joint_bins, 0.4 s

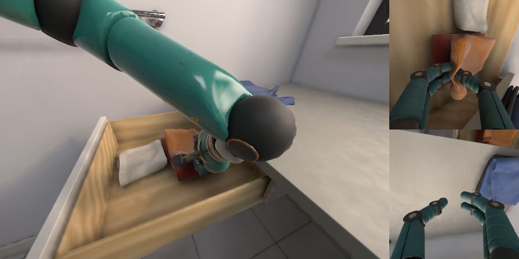R joints 103 76 -57 127 95 -96 32, 433 -194 1015, 23 -2 -97, 71 69 15, 24, tips 0 -21 145, 12 20 146, -12 20 146. L joints 94 26 -100 106 -138 101 145, 451 78 730, 53 39 -75, 61 44 66, 2, tips 0 9 145, 12 -11 145, -12 -10 146. Torso joints 425. Base. Head 14 32. Camera 189 22 981, 83 21 -52, 25 -97 0

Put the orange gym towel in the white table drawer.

128 128 128 128 128 128 128 50 128 128 128 128 128 128 128 128 128 128 128 128 128 128 128 128 82 128 159 136 128 105 133 128 103 133 128 128 128 128 128 128
